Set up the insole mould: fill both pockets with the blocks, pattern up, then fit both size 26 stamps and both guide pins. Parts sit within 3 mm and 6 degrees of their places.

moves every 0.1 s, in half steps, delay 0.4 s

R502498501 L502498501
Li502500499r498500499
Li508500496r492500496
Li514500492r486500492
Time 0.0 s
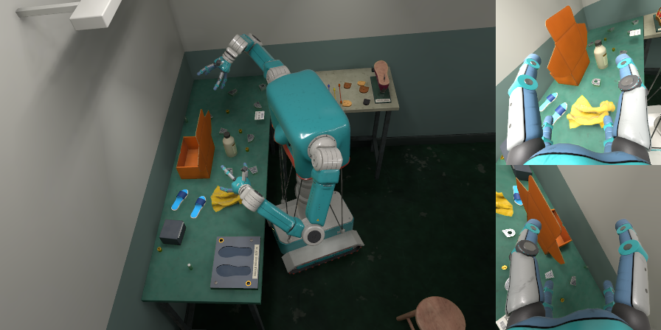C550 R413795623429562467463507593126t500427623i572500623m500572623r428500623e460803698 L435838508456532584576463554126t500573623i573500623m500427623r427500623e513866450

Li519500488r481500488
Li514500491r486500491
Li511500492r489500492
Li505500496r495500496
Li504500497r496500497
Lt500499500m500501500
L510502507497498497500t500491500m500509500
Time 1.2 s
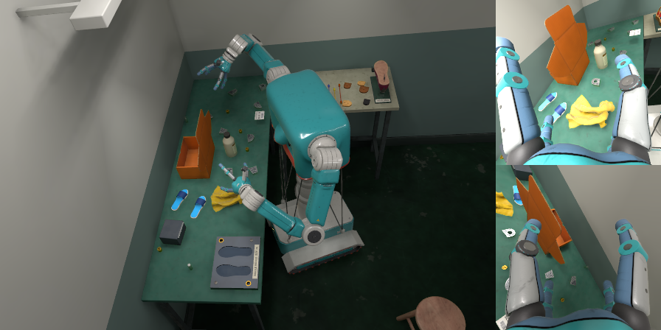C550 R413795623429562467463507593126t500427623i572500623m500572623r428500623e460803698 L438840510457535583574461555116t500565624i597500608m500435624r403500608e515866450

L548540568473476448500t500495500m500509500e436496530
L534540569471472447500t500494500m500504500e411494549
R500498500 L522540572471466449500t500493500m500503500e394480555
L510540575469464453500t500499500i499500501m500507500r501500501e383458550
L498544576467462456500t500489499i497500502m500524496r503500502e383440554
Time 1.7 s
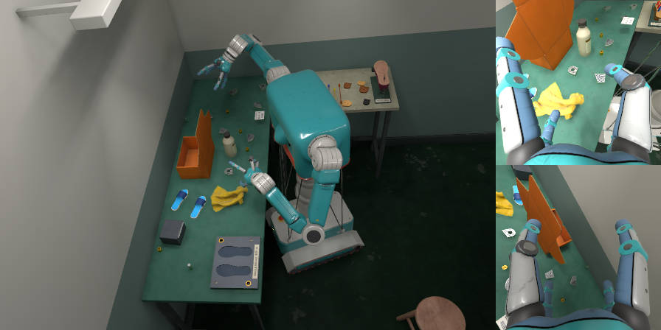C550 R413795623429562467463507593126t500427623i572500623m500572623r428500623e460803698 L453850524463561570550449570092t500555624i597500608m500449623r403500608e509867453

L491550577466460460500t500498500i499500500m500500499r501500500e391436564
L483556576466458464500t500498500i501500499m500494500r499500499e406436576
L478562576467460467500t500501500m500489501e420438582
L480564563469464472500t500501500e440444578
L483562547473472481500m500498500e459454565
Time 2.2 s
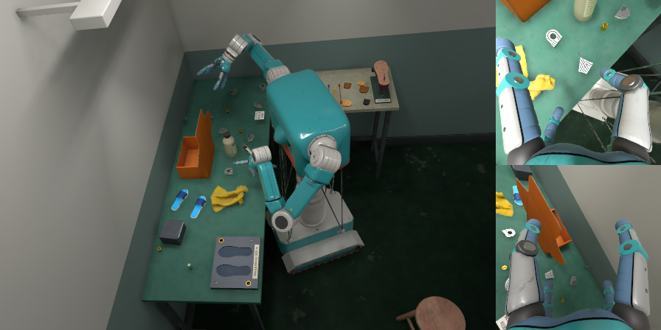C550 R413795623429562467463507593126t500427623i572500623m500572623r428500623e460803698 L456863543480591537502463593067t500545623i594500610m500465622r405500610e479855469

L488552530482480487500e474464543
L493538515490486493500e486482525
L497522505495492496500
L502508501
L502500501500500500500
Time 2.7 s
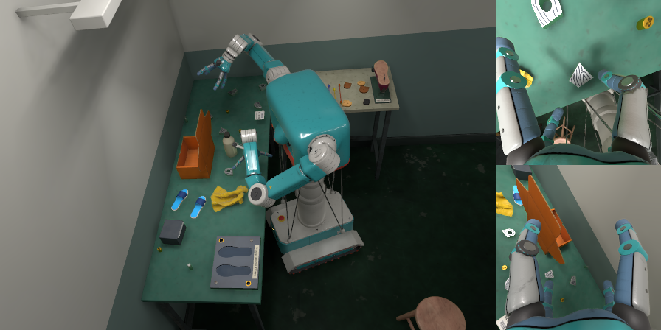C550 R413795623429562467463507593126t500427623i572500623m500572623r428500623e460803698 L451881559497600504465495594077t500546623i597500608m500455623r403500608e464841488

hold
hold
hold
hold
hold
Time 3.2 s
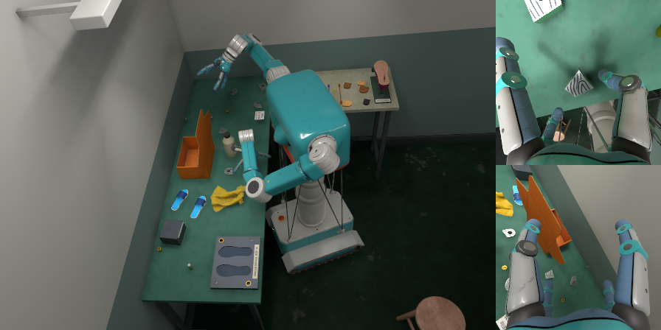C550 R413795623429562467463507593126t500427623i572500623m500572623r428500623e460803698 L451886560500600500461500592078t500546623i597500608m500455623r403500608e463840489

hold
hold
L503496499
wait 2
L500500500t500499500m500501500
L503514499500504500500t500491500m500509500
L506528496500506500500t500488500m500512500
L506534496t500488499m500512500
L503532499t500487499m500512500
L502524501t500487500m500512500
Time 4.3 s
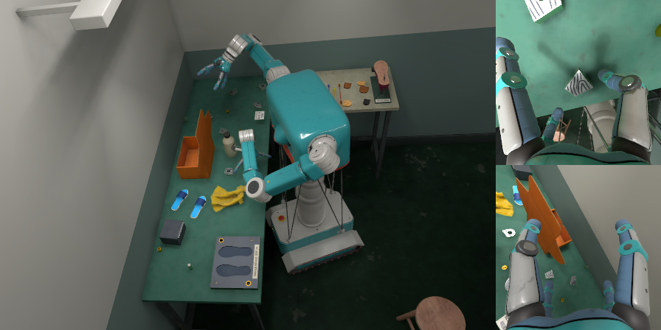C550 R413795623429562467463507593126t500427623i572500623m500572623r428500623e460803698 L451886560500600500461500592077t500546624i597500608m500455623r403500608e464841489

L502512501t500488500m500512500
Lt500498499i499500501m500505499r501500501
L501500498t500493496i496500503m500513494r504500503
Lt500485492i495500504m500524487r505500504
Lt500480489i495500504m500528484r505500504
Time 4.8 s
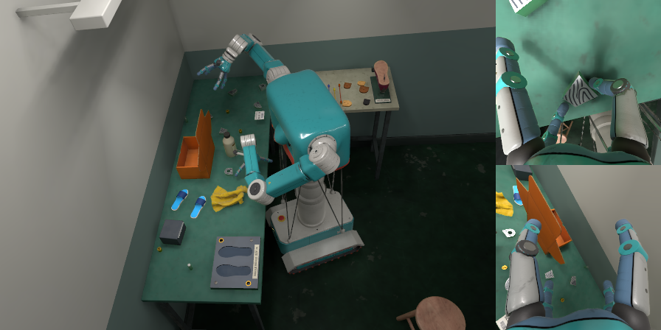C550 R413795623429562467463507593126t500427623i572500623m500572623r428500623e460803698 L452894560500600500463500593040t500526623i597500608m500473623r403500608e466844488

Lt500481490i495500504m500526485r505500504
Lt500479490i495500504m500528485r505500504
Li494500504r506500504
Li494500504r506500504
Lt500480490i494500504r506500504
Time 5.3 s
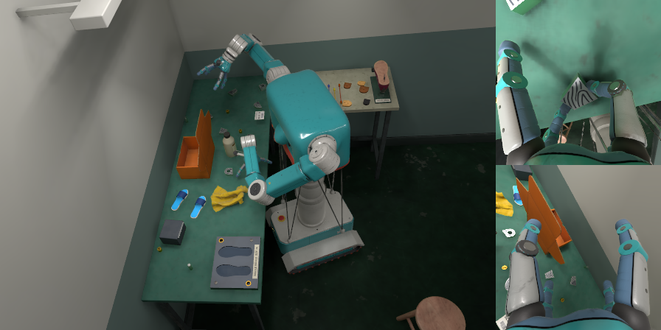C550 R413795623429562467463507593126t500427623i572500623m500572623r428500623e460803698 L452895559500600500463500593034t500524622i592500612m500476622r408500612e466844488

Li494500503m500529484r506500503
L500494500i494500503r506500503
L500486500
L501470498500502500500i495500502r505500502
L499444484501504503500
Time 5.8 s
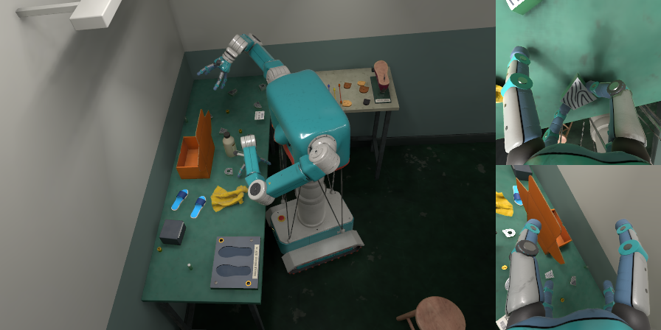C550 R413795623429562467463507593126t500427623i572500623m500572623r428500623e460803698 L452895559500600500463500593033t500523622i583500619m500476622r417500618e466844488

L494424464504504506500e481460456
L492430432510506518500e489452414
L488448406515510529500
L488466391515512535500
L487482389508512535500
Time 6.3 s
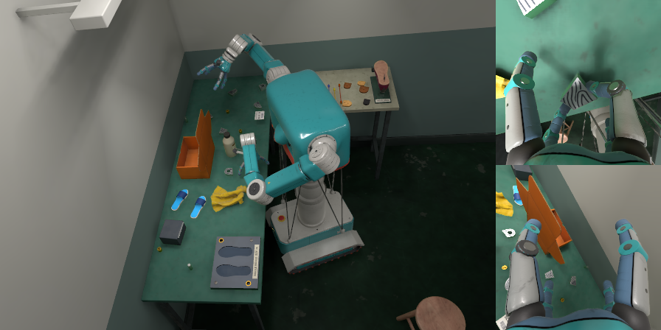C550 R413795623429562467463507593126t500427623i572500623m500572623r428500623e460803698 L451884555498600501465498594033t500523622i576500621m500476622r424500621e463838483

L486490388498512523500
L482494386489512510500
L480496385484510501500e555472419
L483498384482510501500
L483498384483512503500
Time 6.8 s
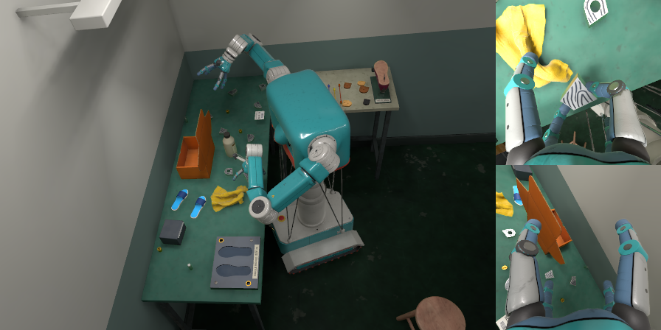C550 R413795623429562467463507593126t500427623i572500623m500572623r428500623e460803698 L447876530472595512477481595033t500523622i576500621m500476622r424500621e473831449

L483496384485512504500
L483498384483512503500
L480498385483512503500
L480496385487512494500
L480496385490510484500
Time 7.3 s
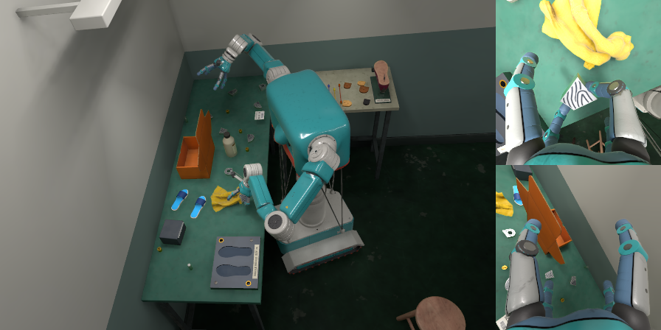C550 R413795623429562467463507593126t500427623i572500623m500572623r428500623e460803698 L441876498470595502488494599033t500523622i576500621m500476622r424500621e489821429

L479498387496510470500
L479502391503510460500
L482508406507508466500
L486516425507506475500
L493520453504504486500
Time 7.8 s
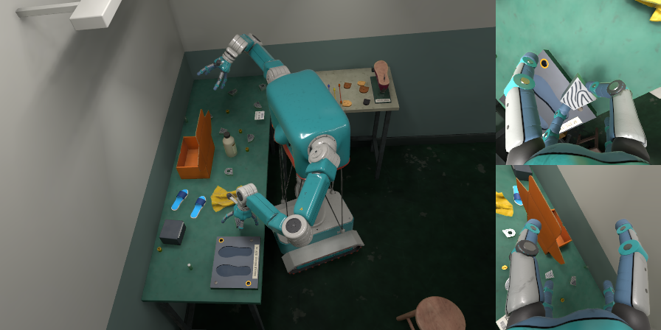C550 R413795623429562467463507593126t500427623i572500623m500572623r428500623e460803698 L436876463481598494500506600033t500523622i576500621m500476622r424500621e501810420

L497520477502504496500
L500514491
hold
L500498500
hold
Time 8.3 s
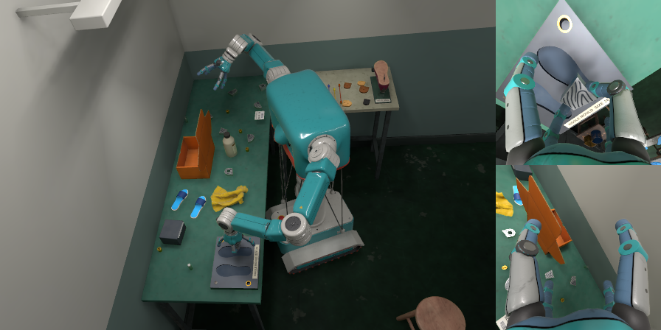C550 R412795623429562467463507593126t500427623i572500623m500572623r428500623e460803698 L433881446500600500506500600033t500523622i576500621m500476622r424500621e499810421

hold
hold
L502496501
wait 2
L504498502
L506500505
L508502506
L507502503
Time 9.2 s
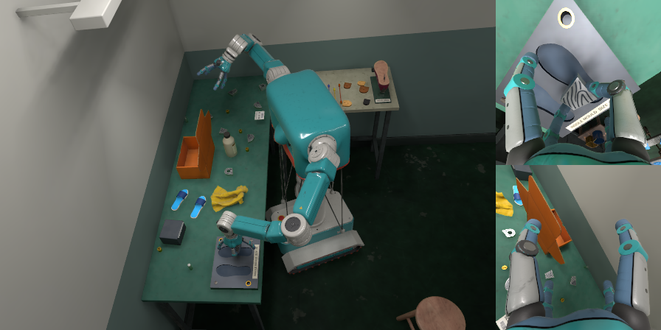C550 R413795623429562467463507593126t500427623i572500623m500572623r428500623e460803698 L433882445500600500507500600033t500523622i576500621m500476622r424500621e499811421

L505504503
L502508501
L502510501
L502508501
L502508501
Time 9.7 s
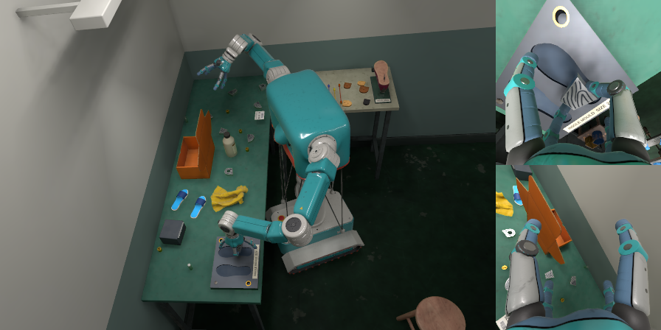C550 R413795623429562467463507593126t500427623i572500623m500572623r428500623e460803698 L434884446500600500507500600033t500523622i576500621m500476622r424500621e500811421

L500508500
L500508500
L500508500
L502508501
L502506501
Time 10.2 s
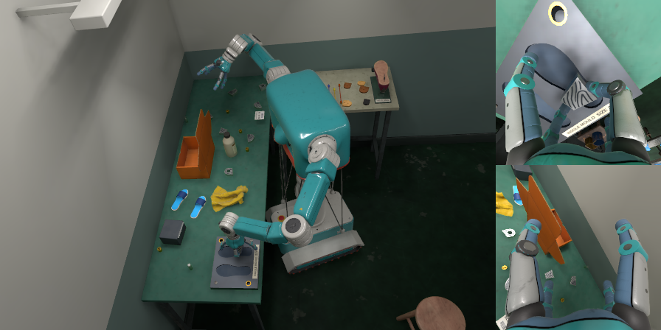C550 R413795623429562467463507593126t500427623i572500623m500572623r428500623e460803698 L434887446500600500507500600033t500523622i576500621m500476622r424500621e499813422

L500506500
L500504500
hold
L502498501
hold
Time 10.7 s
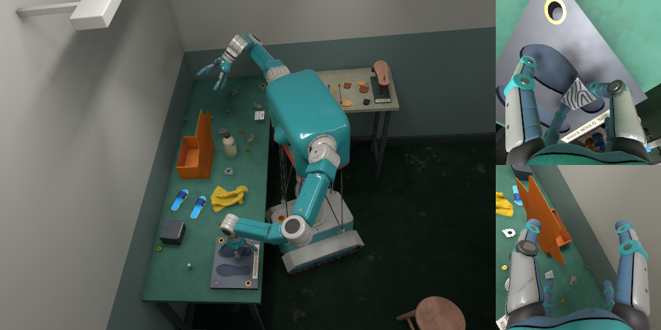C550 R413795623429562467463507593126t500427623i572500623m500572623r428500623e460803698 L434890446500600500506500600033t500523622i576500621m500476622r424500621e499815422

hold
Ri502500499r498500499
Ri508500496r492500496
Ri516500491r484500491
Ri516500491r484500491
hold
Ri510500493r490500493
Ri508500494r492500494
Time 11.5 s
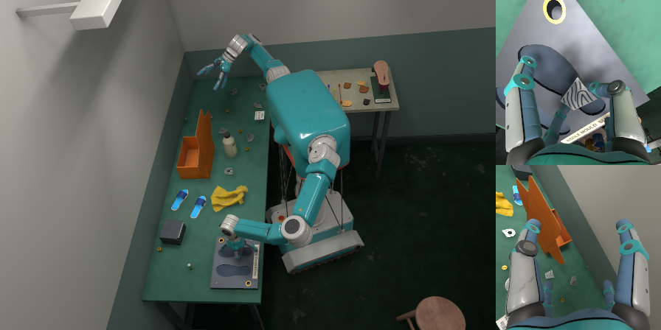C550 R413795623429562467463507593126t500427623i576500621m500572623r424500621e460803698 L434891446500600500507500600033t500523622i576500621m500476622r424500621e499815422

hold
hold
R502510521499502497500t500508500m500492500 L502498501t500490496m500516494
R504526544497504492500t500512500m500488500 L502500501t500499500m500501500
R505542566495508487500t500511500m500489500 Lt500501500m500499500
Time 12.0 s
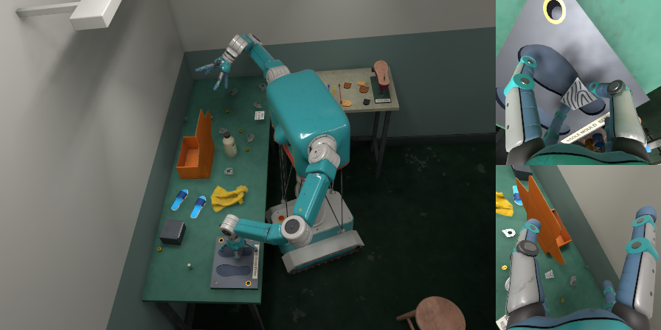C550 R413795623429562467463507593126t500427623i595500610m500572623r405500610e460803698 L434891446500600500507500600033t500523622i576500621m500476622r424500621e499815422

R505552584493512481500t500509499m500490499e554582507 L500498500t500502500m500497500
R506558593491516476500t500506500m500491500e585562517 L501490498t500504500m500497500
R508560598490520473500t500505500m500496500e595538517 L503476499t500508500i506500497m500492500r494500497
R507560600491524472500t500501500e586526513 L504448502499500502500t500508500i513500493r487500493
R505562599493526468500t500504501i499500500m500486500r501500500e578512512 L505424503498500504500i513500493m500494501r487500493
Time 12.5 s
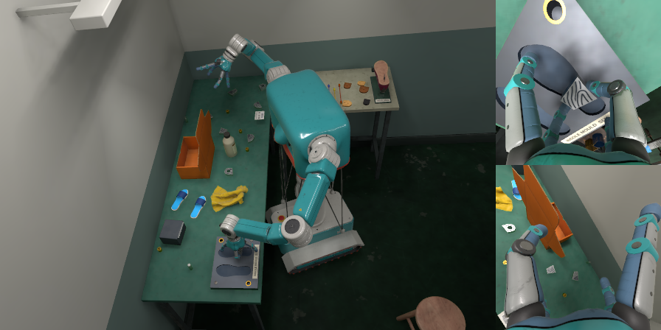C550 R413804636433567469470514594105t500441623i595500609m500559624r405500609e466820699 L434891446500600500507500600037t500525622i576500621m500474622r424500621e499815422

R503562598493526468500t500499500i501500499m500498500r499500499e568498509 L514408504497500507500t500503501i513500491r487500491
R504560597494528469500t500502500m500496500e556492508 L523404506493500510500i510500493r491500493
R506560597495532467500i502500498m500505499r498500498e549478509 L542408510492500512500r493500495
R504560597497534468500i503500497r497500497e538474509 L555414514494500513500i504500497
R504562597500534471500 L571426517495500511500r498500498
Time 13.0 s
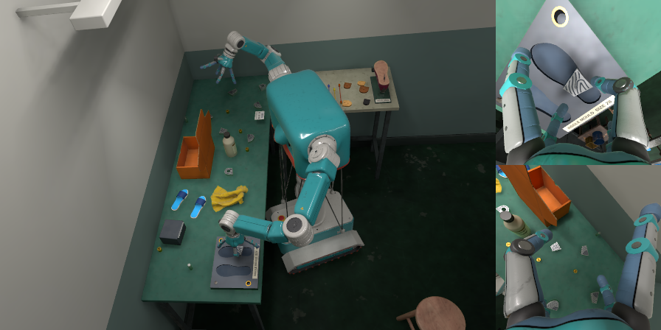C550 R415822664448582476497527596089t500446624i594500611m500548624r406500611e489826703 L435875446497600499507502600055t500534623i589500614m500466623r411500614e503807420

R504564597503536475500 L579440519494500508500
R505568595506536478500 L576456517495500506500
R506574588507536479500 L566472515498500504500r497500497
R504580581505534476500 L545490512499500502500r497500497
R501586575502532472500 L525504507
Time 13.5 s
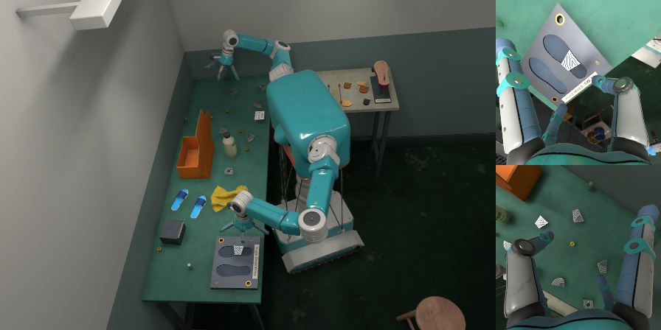C550 R417838688466593486531526592092t500447623i594500611m500552623r406500611e498822704 L449856450487599493506508599056t500535623i596500609m500465623r405500609e519793415

R499596565501528474500 L510506502r497500497
R500600553500526476500 L504502502
R500592538501522483500
R499578522503516488500e478528490
R500558509503510493500
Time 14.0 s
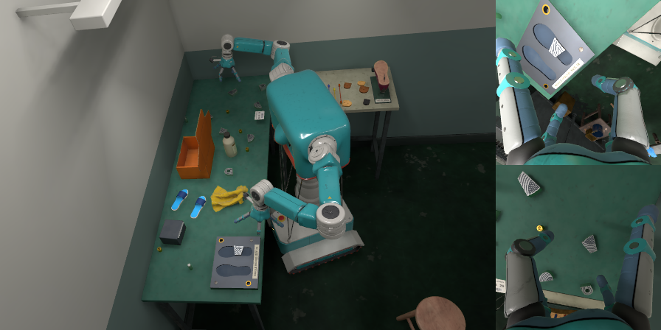C550 R419864713489599497565510576093t500447623i594500611m500553623r406500611e495821704 L462852453484598491506510599056t500535623i596500609m500465623r407500611e528788415

R501536503503506497500
R502518501
R500506500500500500500
hold
hold
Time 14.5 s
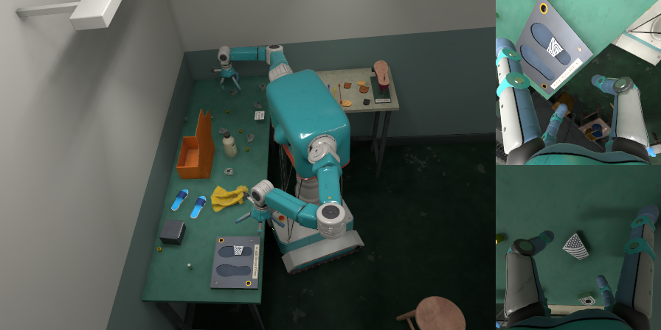C550 R419883718500600499575501566093t500447623i594500611m500553623r406500611e489827703 L462852453484598491506510599056t500535623i596500609m500465623r407500611e528788415

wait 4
R502496501
hold
R502496501
hold
hold
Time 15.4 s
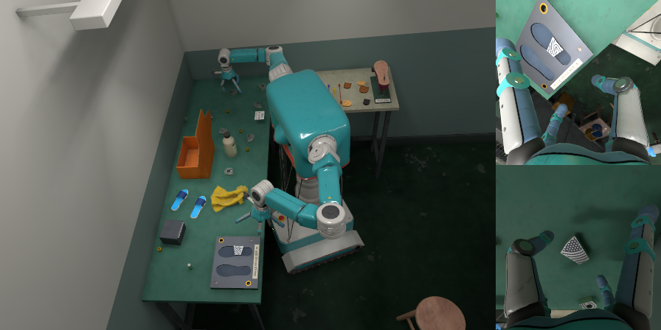C550 R419885718500600500575500566093t500447623i594500611m500553623r406500611e489827703 L462852453484598491506510599056t500535623i596500609m500465623r407500611e528788415

hold
R509516495501506498500t500509500i502500498m500491501r498500498
R515536491501512498500t500512500m500487501
R511544494500510500500m500488500
R505540498t500506500m500489500
R502526501t500504500i503500497m500488500r497500497
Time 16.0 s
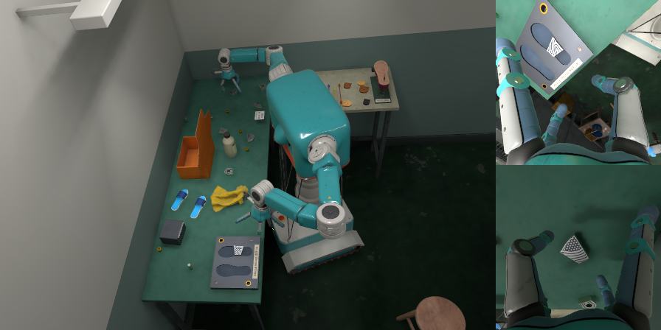C550 R420886718500600500576500565089t500449624i594500611m500552623r406500611e490828702 L462852453484598491506510599056t500535623i596500609m500465623r407500611e528788415

R502514501t500511500m500488500
R500504500t500512500m500493500
R500500500t500511500m500494500
Rt500502499m500497499
Rt500508496i502500498m500483494r498500498
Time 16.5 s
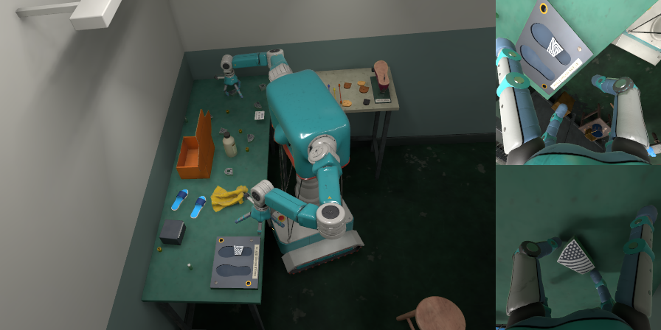C550 R422895717500600500579500561057t500462624i593500611m500533624r407500611e491832701 L462852453484598491506510599056t500535623i596500609m500465623r407500611e528788415

Rt500517493i499500500m500471487r501500500
Rt500524490i497500502m500466482r503500503
Ri496500503m500468483r504500503
Rt500524490i497500502r504500503
Ri498500501m500468484
Rr504500502
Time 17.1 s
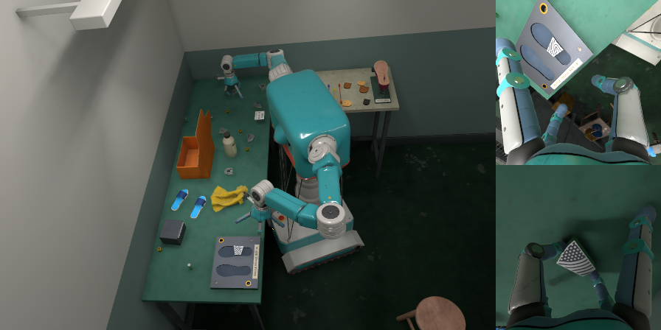C550 R422896717500600500579500561047t500468623i591500613m500529623r409500613e491832701 L462852453484598491506510599056t500535623i596500609m500465623r407500611e528788415

R500496500
R500486500
R502470496500498500500i503500498r505500503
R503444484502492501500
R504422467505484504500r506500503e524472511
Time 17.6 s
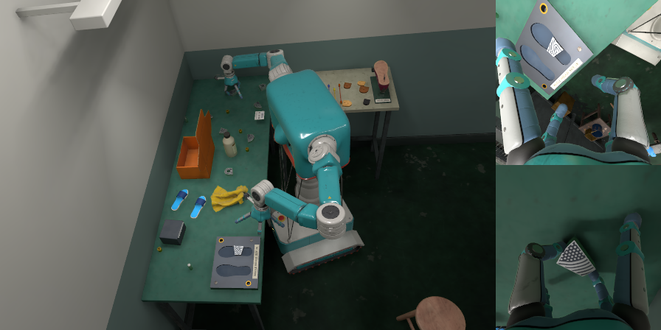C550 R421896717500600500579500561047t500469623i582500620m500529623r416500618e491832701 L462852453484598491506510599056t500535623i596500609m500465623r407500611e528788415

R508422440514474513500e541480508
R513438414522468519500e551486504
R513454400528466521500r502500501e547490502
R513466396526464521500e533496500
R513476391508462506500e501490503
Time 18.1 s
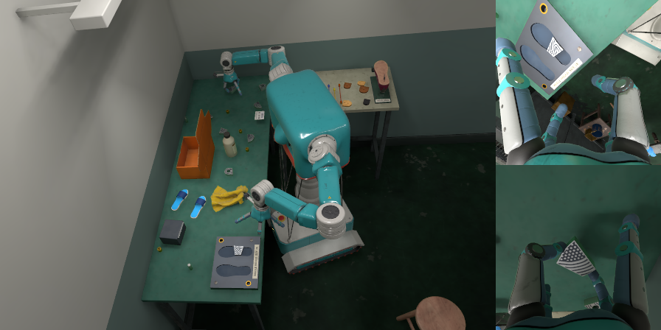C550 R422881710495600505571500570047t500469623i582500620m500529623r422500621e496826703 L462852453484598491506510599056t500535623i596500609m500465623r407500611e528788415

R511480390492462488500e464484506
R509484390486462478500
R508486391485466475500
R508496405490472482500
R508506425496480489500
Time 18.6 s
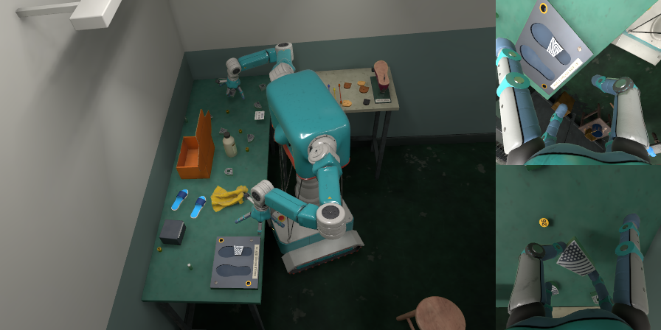C550 R425873685481597515547496588047t500469623i582500619m500529623r424500622e500823704 L462852453484598491506510599056t500535623i596500609m500465623r407500611e528788415

R506516450497488497500
R503518475498492499500
R502512492
R501502498
hold
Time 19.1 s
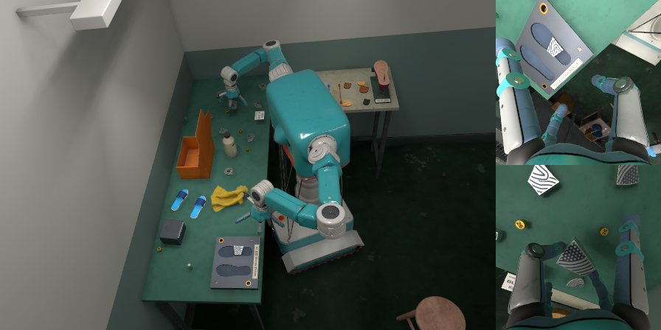C550 R427873658494600504521498598047t500469623i582500619m500529623r424500622e485820704 L462852453484598491506510599056t500535623i596500609m500465623r407500611e528788415

hold
B499500499
B496500491
B490500478
B487500470
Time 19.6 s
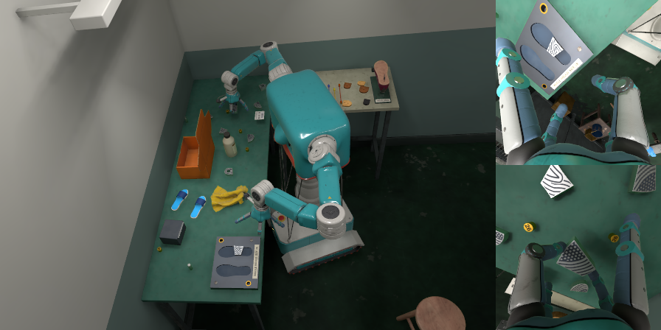C550 R427875657494600503519498598047t500469623i582500619m500529623r424500622e484821704 L462852453484598491506510599056t500535623i596500609m500465623r407500611e528788415

R505496503 B490499475
hold
B499498494
B499498496
B497498495
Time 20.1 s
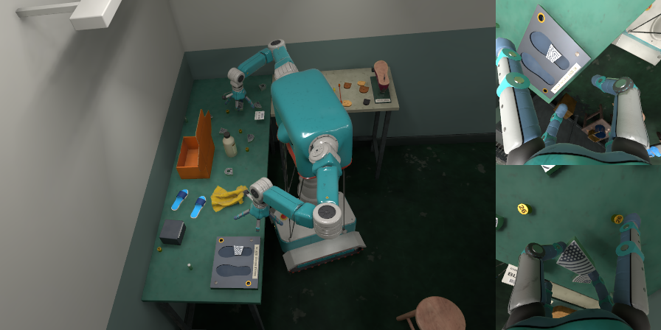C550 R438875664494600503525498597047t500469623i582500619m500529623r424500622e498821706 L461852457483598492512510599056t500535623i596500609m500465623r407500611e524788416

B497498493
B497498491
B496498489
B495498487
B494497485
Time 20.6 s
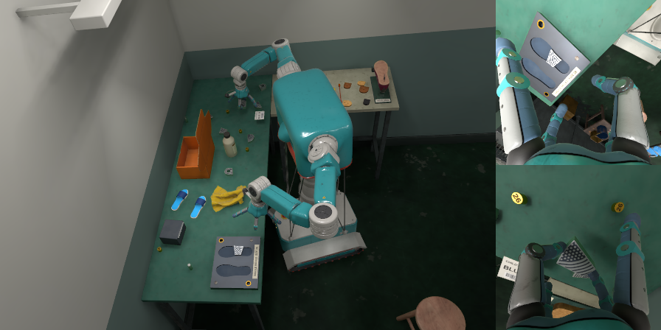C550 R441875666494600504527498596047t500469623i583500619m500529623r424500622e501821707 L459852459483598492514510599056t500535623i596500609m500465623r407500611e522788416

B493497483
B493497480
B493496478
B492496477
L500498500 B491495476
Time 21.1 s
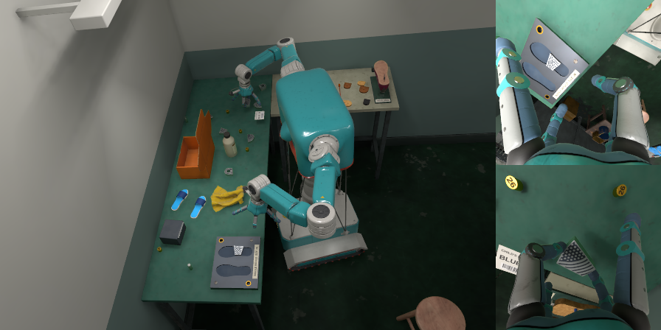C550 R448875669494600504531498595047t500469623i583500619m500529623r424500622e509821708 L458852462483598493518510598056t500535623i596500609m500465623r407500611e520788416

B491495475
B491494473
B491493473
B491493473
R502496501 B490492473
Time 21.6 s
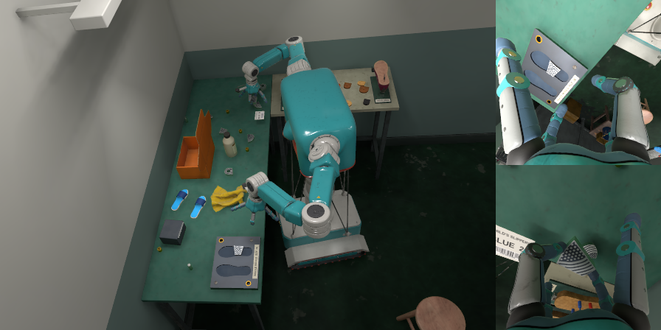C550 R457875673495600504536498593047t500469623i583500619m500529623r424500622e521821709 L456852465483598494523510597056t500535623i596500609m500465623r407500611e515788417

B490492473
B491491471
B492491472
B492490475
B492490477
